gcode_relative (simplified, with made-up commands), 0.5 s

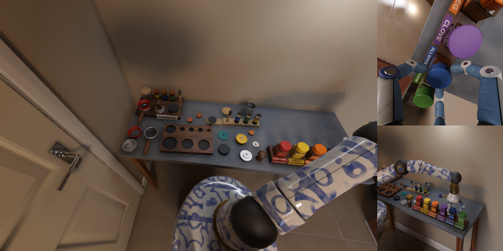R 378 -521 913, -2 2 -100, 100 -1 -2, 49, tips 0 -35 136, 28 14 134, -27 14 134. Base. Camera 12 159 1519, 58 7 -81, 11 -99 0

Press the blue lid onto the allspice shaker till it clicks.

G91 G1 X-2.0 Y1.9 Z15.9 A-0.9 B-1.1 C0.0 S54.5
M100 (thumb) 0.0 1.6 -0.4
M100 (index) 0.6 1.2 1.0
M100 (middle) -0.7 1.4 1.0
